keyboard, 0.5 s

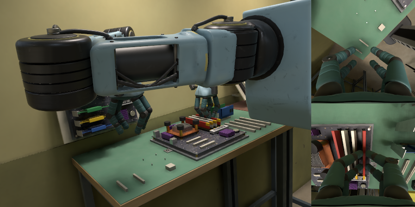R 174 293 978, -5 100 -3, 82 6 57, 4, tips 19 -7 130, 19 13 130, -19 13 130, -19 -7 131. L -87 199 638, 0 100 0, 96 0 -29, 33, tips 19 24 131, 19 -24 131, -19 -24 131, -19 24 131. Base. Camera 350, -2 22 98, 99 11 0

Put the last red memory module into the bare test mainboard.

R> d1 x1 thumb 0 -1 -1 index 0 -1 1 middle 0 -1 1 ring 0 -1 -1
